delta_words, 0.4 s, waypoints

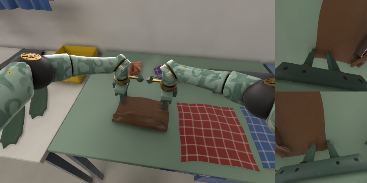R 135 536 401, 1 100 0, 18 0 98, 37. L -71 536 440, 0 100 0, -18 0 -98, 38. Base. Head 8 48. Camera 1409, 0 74 67, 100 0 0

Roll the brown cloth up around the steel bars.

R down 4 near 1 tipaway 0 L left 1 down 3 near 3 tipaway 0
